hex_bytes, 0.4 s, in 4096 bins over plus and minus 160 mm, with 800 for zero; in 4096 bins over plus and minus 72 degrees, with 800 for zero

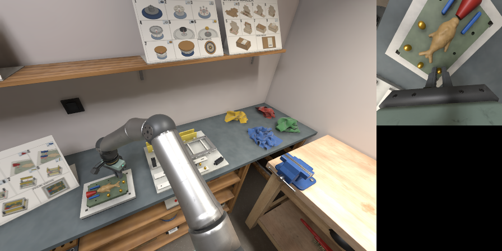R -372 691 475, -1 100 0, -93 -1 36, 12. Base. Camera 1604, 0 60 80, 100 0 0

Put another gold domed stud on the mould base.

7F48067F5800800800C06800800800
